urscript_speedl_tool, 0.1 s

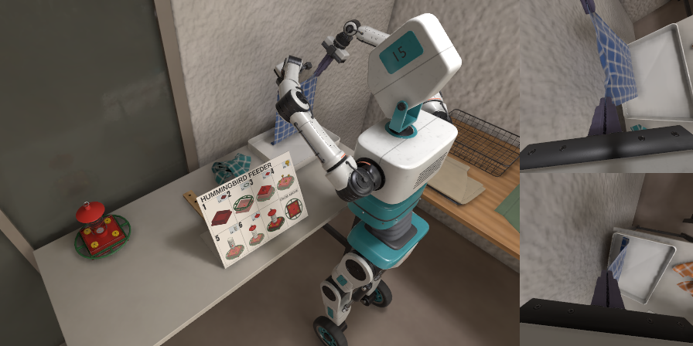R 279 768 1509, -46 88 11, 58 40 -72, 2. L 97 783 1358, -11 79 60, 53 56 -64, 2. Base. Camera 1120, 0 69 72, 100 0 0

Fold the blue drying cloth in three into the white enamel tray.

speedl(in_tool([0.008, 0.035, 0.013, -0.18, 0.01, 0.06]), a=5) # right
rq_move(255) # right
speedl(in_tool([0.000, 0.048, 0.009, 0.00, 0.00, 0.00]), a=5) # left
rq_move(254) # left
set_base([0.000, 0.000, 0.00])
